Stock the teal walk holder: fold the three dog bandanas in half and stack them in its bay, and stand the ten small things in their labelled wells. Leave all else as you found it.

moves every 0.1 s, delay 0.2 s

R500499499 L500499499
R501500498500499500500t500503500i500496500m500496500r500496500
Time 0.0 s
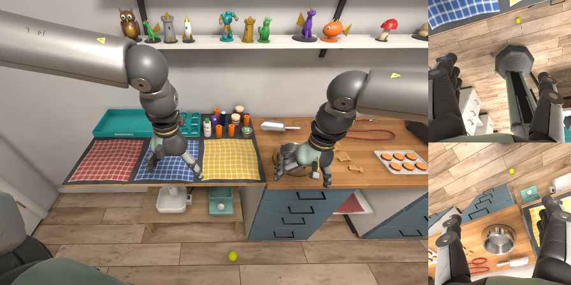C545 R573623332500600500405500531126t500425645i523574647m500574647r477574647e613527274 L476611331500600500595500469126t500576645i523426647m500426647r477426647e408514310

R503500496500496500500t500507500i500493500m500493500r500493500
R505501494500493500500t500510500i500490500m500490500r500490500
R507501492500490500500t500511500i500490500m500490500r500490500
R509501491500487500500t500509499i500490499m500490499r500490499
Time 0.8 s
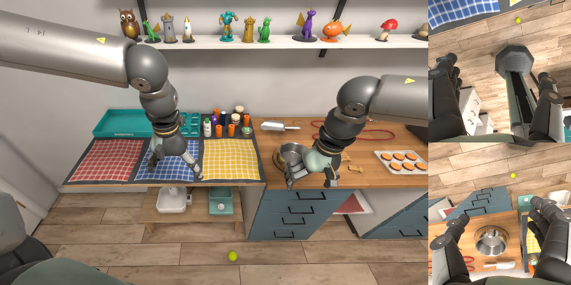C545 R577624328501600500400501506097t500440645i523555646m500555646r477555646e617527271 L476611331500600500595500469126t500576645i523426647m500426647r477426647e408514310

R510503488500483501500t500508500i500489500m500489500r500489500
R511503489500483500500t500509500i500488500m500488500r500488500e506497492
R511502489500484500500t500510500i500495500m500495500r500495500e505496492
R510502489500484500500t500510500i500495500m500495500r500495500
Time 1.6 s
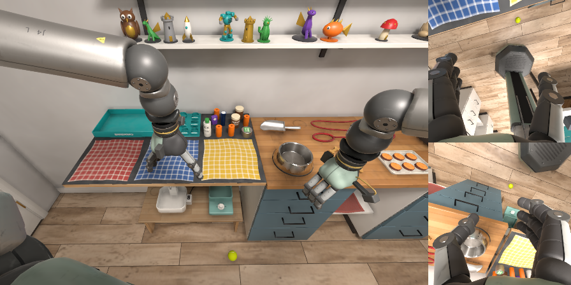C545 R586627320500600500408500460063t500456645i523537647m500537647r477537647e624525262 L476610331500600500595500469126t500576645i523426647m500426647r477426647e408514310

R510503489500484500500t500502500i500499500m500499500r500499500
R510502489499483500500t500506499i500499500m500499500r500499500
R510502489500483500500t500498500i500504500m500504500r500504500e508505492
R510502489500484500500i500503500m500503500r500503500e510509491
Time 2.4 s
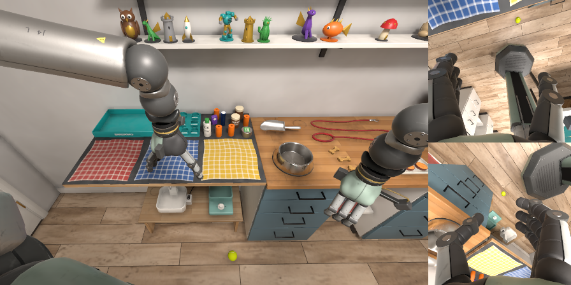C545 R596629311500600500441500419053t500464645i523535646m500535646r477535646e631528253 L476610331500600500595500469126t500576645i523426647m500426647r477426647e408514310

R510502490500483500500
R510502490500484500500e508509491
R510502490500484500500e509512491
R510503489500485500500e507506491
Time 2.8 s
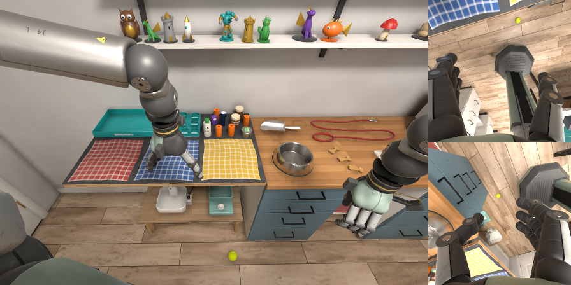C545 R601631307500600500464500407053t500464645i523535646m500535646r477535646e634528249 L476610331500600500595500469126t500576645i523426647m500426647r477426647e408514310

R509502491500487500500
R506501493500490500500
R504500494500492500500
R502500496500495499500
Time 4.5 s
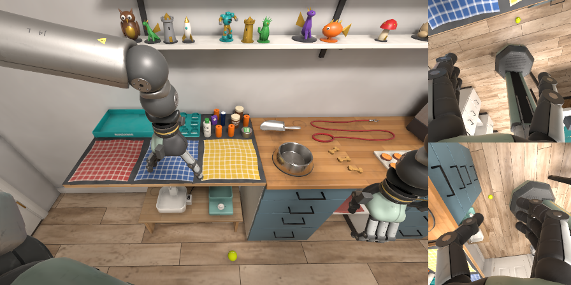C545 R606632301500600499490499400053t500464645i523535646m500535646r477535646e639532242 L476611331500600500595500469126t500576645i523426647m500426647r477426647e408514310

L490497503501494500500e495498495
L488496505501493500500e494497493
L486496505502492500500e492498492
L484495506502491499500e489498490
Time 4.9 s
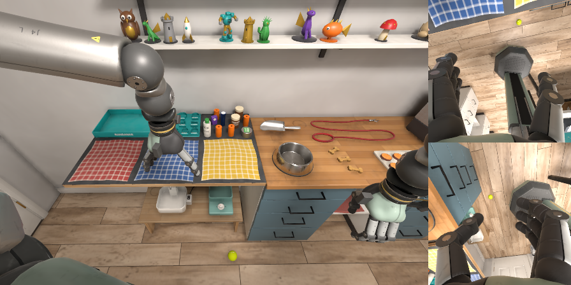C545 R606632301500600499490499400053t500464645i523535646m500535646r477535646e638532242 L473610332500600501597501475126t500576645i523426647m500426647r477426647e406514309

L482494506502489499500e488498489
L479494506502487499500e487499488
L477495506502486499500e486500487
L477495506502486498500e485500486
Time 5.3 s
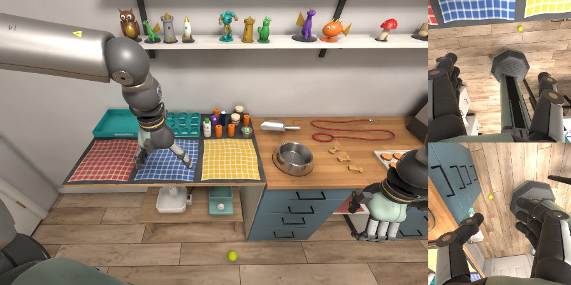C545 R606632302500600499490499400053t500464645i523535646m500535646r477535646e639532242 L466608336500600504599500489126t500576645i523426647m500426647r477426647e401513304

L477495505502485498500e484502485
L475495504501483497500e483504483
L475497503501482496500e482506482
L476498501501482496500e482507483
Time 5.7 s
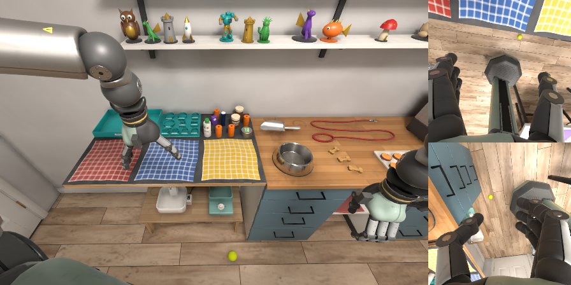C545 R606632302500600499490499400053t500464645i523535646m500535646r477535646e639532242 L456606339502600507599497511126t500576645i523426647m500426647r477426647e393514297

L477500500500482495500e482510483
L480501499500481494500e482512483
L482503497499481494500e482515484
L484506496498481493500e483518485
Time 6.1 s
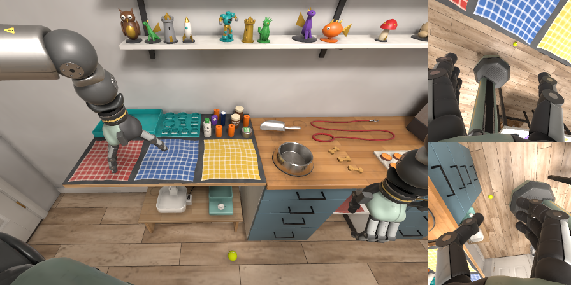C545 R606632302500600499490500400053t500464645i523535646m500535646r477535646e639532243 L446605340507599509592490537126t500576645i523426647m500426647r477426647e384518288

L488508495497481492500e484521486
L493509495497482491500e486522488
L497511494496483491500e487525490
L501512493495485491500e489527493
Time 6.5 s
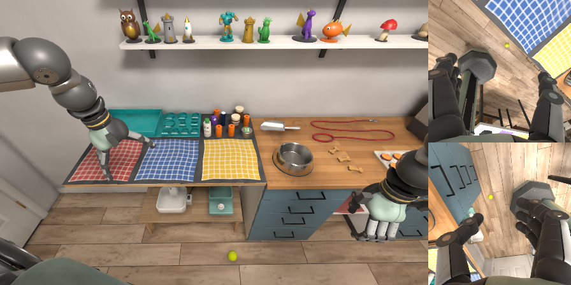C545 R606632302500600499490499400053t500464645i523535646m500535646r477535646e639532243 L439608339516598509576482563126t500576645i523426647m500426647r477426647e375527281

L506513493494485490500e491527495
L512513494494486490500e493529499
L517514493493488490500e495533503
L522513492492490491500e498534508
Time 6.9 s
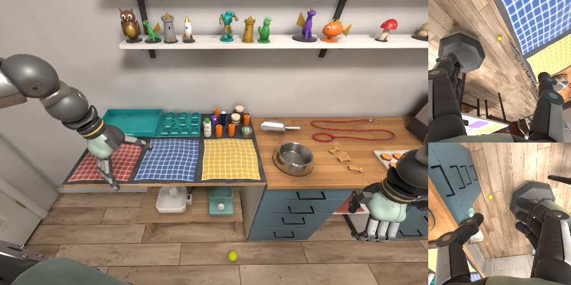C545 R606632302500600499490499400053t500464645i523535646m500535646r477535646e639532243 L440613337529596508555477581126t500576645i523426647m500426647r477426647e370539277

L526512493492491491500e501534512
L530511493492492492500
Re499500502 L534508492492493492500e507532517
L535507491491495493500e509526518
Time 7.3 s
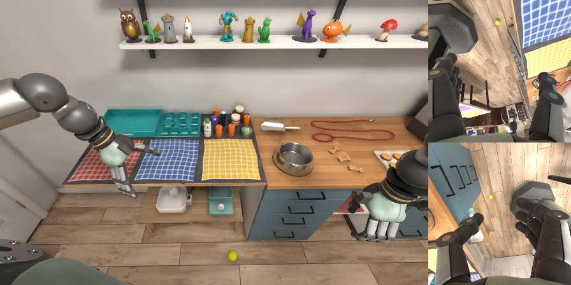C545 R606632302500600499490499400053t500464645i523535646m500535646r477535646e639532243 L449619335541591503537481591126t500576645i523426647m500426647r477426647e369552279

L537505492492497495500e513523523
L538504491492498496500e516521526
L538502490492499497500e518517527
L537501489493500499500e519511527
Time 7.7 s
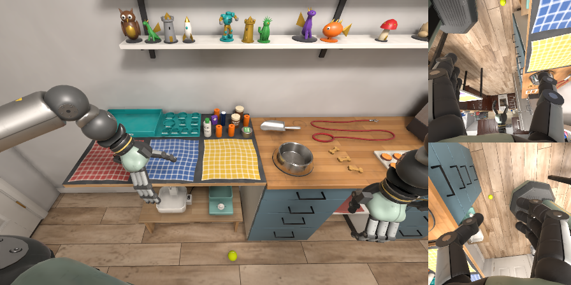C545 R606632302500600499490499400053t500464645i523535646m500535646r477535646e639532243 L463623332550586496528488595126t500576645i523426647m500426647r477426647e373564287

L534500489494500501500e522505530
L532499488495501502500e523502529
L528499489496501503500e523499527
L525499489496501504500e524494527
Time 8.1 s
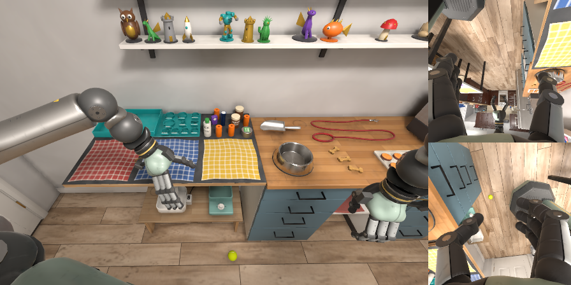C545 R606632302500600499490499400053t500464645i523535646m500535646r477535646e639532242 L481624327552584486526500597126t500576645i523426647m500426647r477426647e381569299

L522499490497501506500e525490526
L518499491498501507500e524486523
L515500492499501508500e525483522
L511500493500500508500e523480520
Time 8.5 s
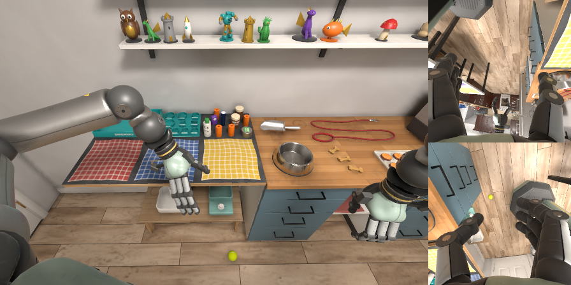C545 R606632301500600499490499400053t500464645i523535646m500535646r477535646e639532242 L492624323547586480527508596126t500576645i523426647m500426647r477426647e391566311

L508499495501499509500e523478518
L505500497502499509500e523479515
L502500499503499509500e520479513
L499500500503499509500e520477510
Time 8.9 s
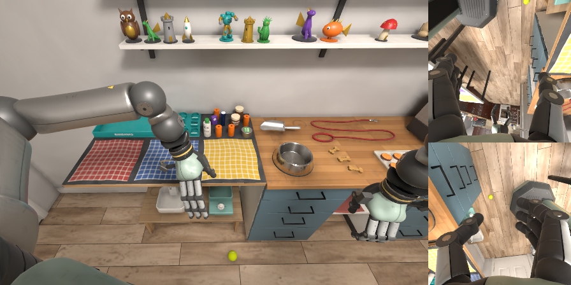C545 R606632301500600499490500400053t500464645i523535646m500535646r477535646e639532242 L498624320535591480526512596126t500576645i523426647m500426647r477426647e401558319

L497499502504498509500e518477508
L496499504504497509500e518478507
L494498504504497509500e518477505
L493498505504497508500e516477503
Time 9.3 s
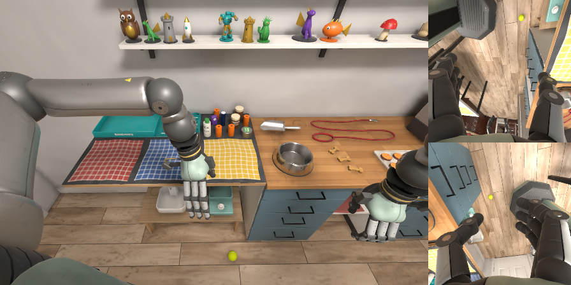C545 R606632301500600499490499400053t500464645i523535646m500535646r477535646e638532242 L497625321523596484522510597126t500576645i523426647m500426647r477426647e409548323

L493498506505497507500e514481502
L492497507505497507500e513481501
L492497506504497506500e511483500
L493497505504498505500e510486500
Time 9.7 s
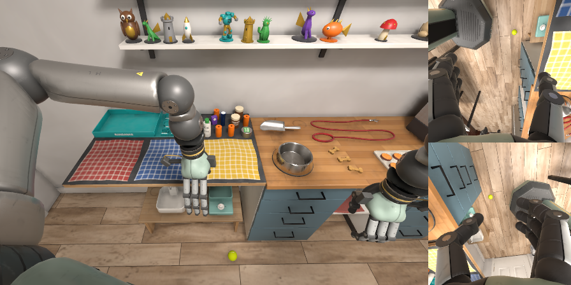C545 R606632301500600500490500400053t500464645i523535646m500535646r477535646e638532242 L495624324511599492516507598126t500576645i523426647m500426647r477426647e415539325

L494497504503498504500e509487499
L494497504502498504500e507489499
L495498504502498503500e506493500
L496498502502499502500e505495500
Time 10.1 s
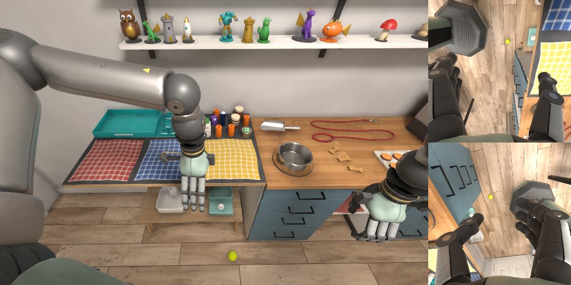C545 R606632301500600499490499400053t500464645i523535646m500535646r477535646e638532242 L492623327504600497512502599126t500576645i523426647m500426647r477426647e419531324

L497499501e503497500
L498499500501500501500
hold
hold
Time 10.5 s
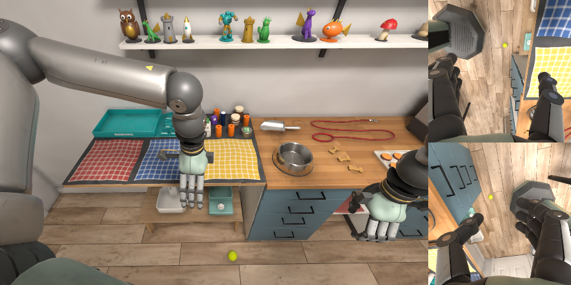C545 R606632301500600499490499400053t500464645i523535646m500535646r477535646e638532242 L490623328500600499510501599126t500576645i523426647m500426647r477426647e420529324

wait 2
L499499498
hold
L499499498
hold
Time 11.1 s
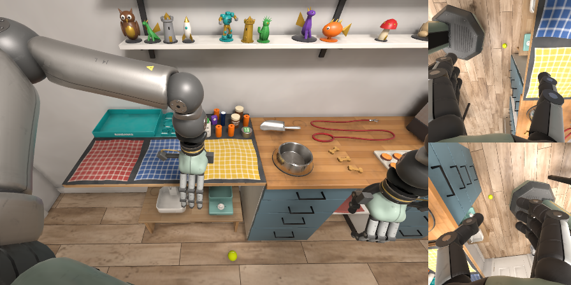C545 R606632301500600499490499400053t500464645i523535646m500535646r477535646e638532242 L490623328500600500510500599126t500576645i523426647m500426647r477426647e421528324

L499499499
hold
B502502500
B507508502
B514515503
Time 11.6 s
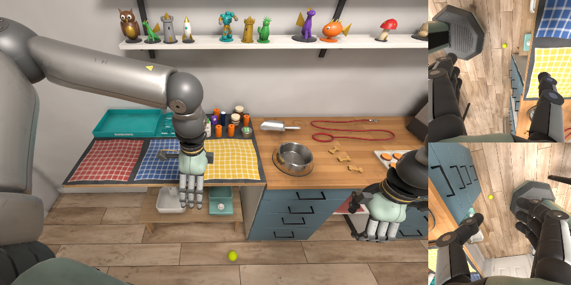C545 R606632301500600499490500400053t500464645i523535646m500535646r477535646e638532242 L490623328500600500510500599126t500576645i523426647m500426647r477426647e421528324

R497499502500500500500 B521523505
B527530507
B532536508
B537541509
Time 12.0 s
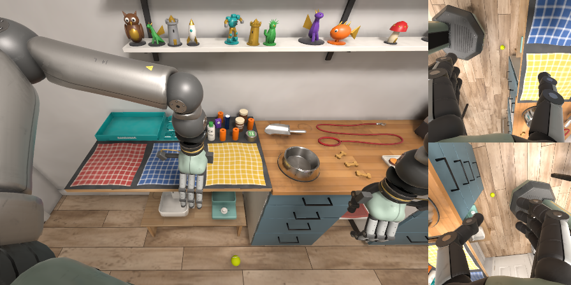C544 R605632302500600500490500400053t500464645i523535646m500535646r477535646e639532242 L489623329499600500510500599126t500576645i523426647m500426647r477426647e421529324

B540544509
B542547510
B543548510
B544549511
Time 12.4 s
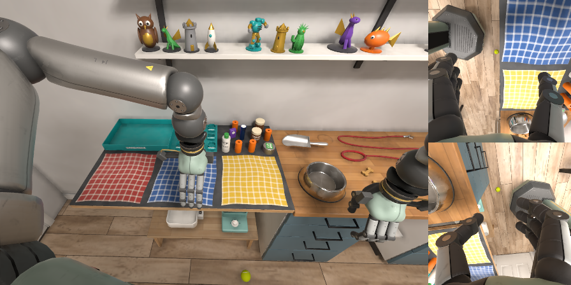C545 R606632302500600500490500400053t500464645i523535646m500535646r477535646e640532239 L490623328500600500510500599126t500576645i523426647m500426647r477426647e423529321

B545549511
B542547510
B540544510
B536540509
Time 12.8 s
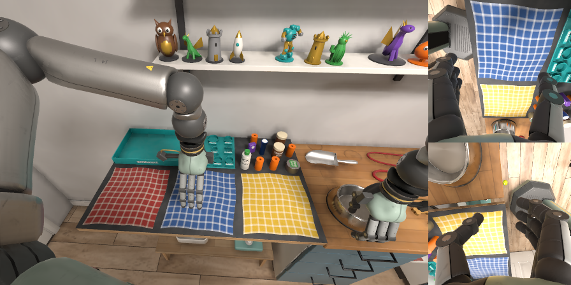C545 R606632301500600500490500400053t500464645i523535646m500535646r477535646e639532242 L490623328500600500510500599126t500576645i523426647m500426647r477426647e421528324

B531534508
B525528506
B520522505
B513514503
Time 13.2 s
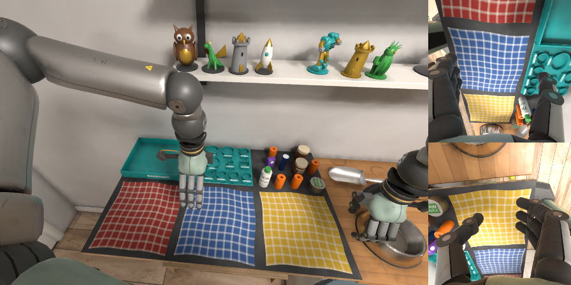C545 R606632301500600499490499400053t500464645i523535646m500535646r477535646e640531238 L490623327500600500510500599126t500576645i523426647m500426647r477426647e423528321

R501500498 B506506501
hold
hold
hold
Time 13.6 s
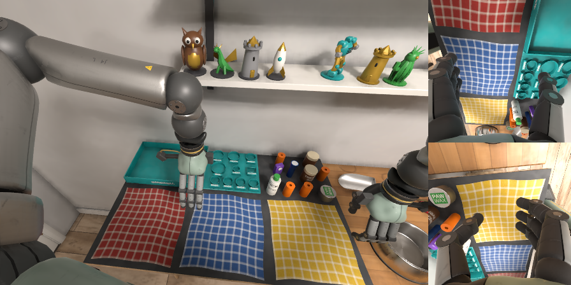C545 R606632301500600499490500400053t500464645i523535646m500535646r477535646e639532241 L490623327500600500510500599126t500576645i523426647m500426647r477426647e421528322

hold
hold
hold
hold
